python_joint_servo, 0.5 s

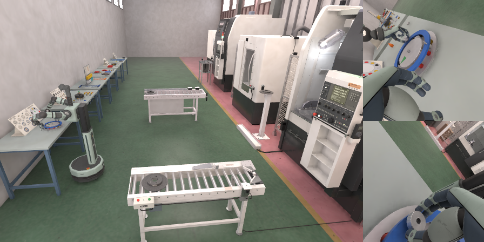R joints 120 -11 -28 89 -50 -66 -158, 414 -256 911, -1 0 -100, -100 -5 1, 26, tips 13 19 105, 20 58 105, 6 57 106, -8 34 55. L joints 131 52 39 112 30 -35 -111, 426 187 970, 0 0 -100, -1 100 0, 35, tips 12 -16 104, 20 -63 105, 5 -63 105, -8 -34 55. Torso joints 737. Base. Camera -1189 3054 2307, -12 -91 -41, -99 12 1
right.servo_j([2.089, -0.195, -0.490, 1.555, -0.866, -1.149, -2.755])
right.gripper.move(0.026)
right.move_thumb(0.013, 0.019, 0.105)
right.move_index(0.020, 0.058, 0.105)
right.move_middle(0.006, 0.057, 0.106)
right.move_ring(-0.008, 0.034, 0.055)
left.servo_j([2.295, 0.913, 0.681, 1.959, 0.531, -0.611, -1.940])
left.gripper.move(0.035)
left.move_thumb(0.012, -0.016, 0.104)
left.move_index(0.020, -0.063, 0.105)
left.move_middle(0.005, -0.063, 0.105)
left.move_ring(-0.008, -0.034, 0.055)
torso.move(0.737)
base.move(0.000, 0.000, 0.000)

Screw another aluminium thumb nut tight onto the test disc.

right.servo_j([2.156, 0.128, -0.305, 1.582, -0.770, -1.108, -2.301])
right.gripper.move(0.008)
right.move_thumb(0.015, 0.043, 0.097)
right.move_index(0.018, 0.046, 0.102)
right.move_middle(0.005, 0.047, 0.101)
right.move_ring(-0.008, 0.034, 0.050)
left.servo_j([2.297, 0.915, 0.681, 1.962, 0.532, -0.610, -1.940])
left.move_thumb(0.012, -0.015, 0.104)
left.move_ring(-0.008, -0.034, 0.056)
